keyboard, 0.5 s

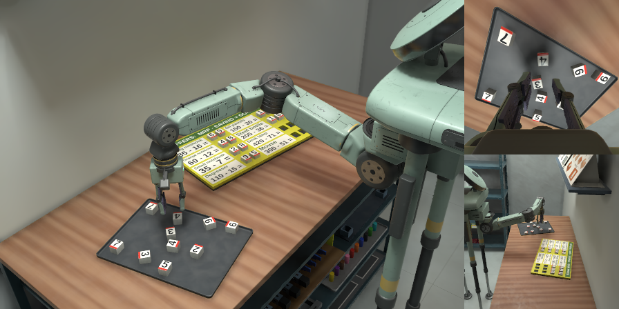R -203 926 1099, 1 100 0, 100 -1 2, 40. Base. Camera 1025, -2 57 82, 100 4 0

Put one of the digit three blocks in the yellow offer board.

> a61 f26 s100 q8
